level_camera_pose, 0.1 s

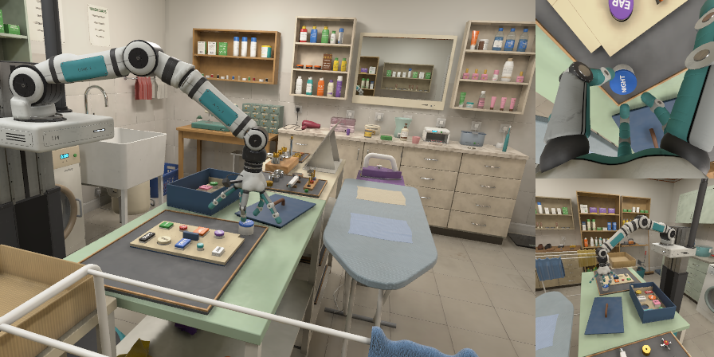R -39 443 1130, -7 100 2, 22 0 98, 57, tips 0 -37 147, 113 -36 129, 22 29 147, -21 29 146, -113 -36 129. Base. Camera 519, 2 27 96, 100 -7 0
R490611533493600502522500598057t500500500i500500500m500500500r500500500l500500500 B500500500

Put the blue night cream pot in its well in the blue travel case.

R490611532493600502522500598057
